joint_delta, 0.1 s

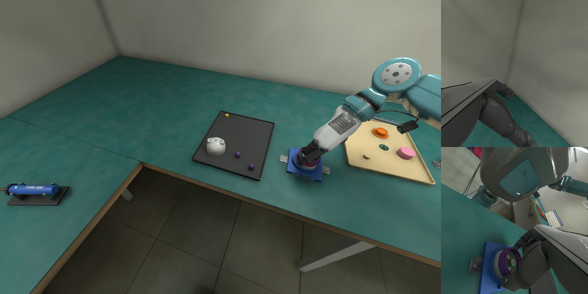R joints 94 48 -76 87 120 -85 -95, 525 -195 42, 14 15 -98, -63 78 2, 36, tips 8 10 124, 16 76 125, 6 45 63. L joints 153 42 -84 117 74 -98 144, 531 153 431, 69 -45 -56, -57 -82 -3, 96, tips 15 12 123, 21 -106 124, 4 -106 125. Torso joints 158. Base. Camera 216 8 406, 66 7 -75, 10 -99 0

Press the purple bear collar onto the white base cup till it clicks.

R500499500498499502501501t500499500i500501500m500500500 B500500500
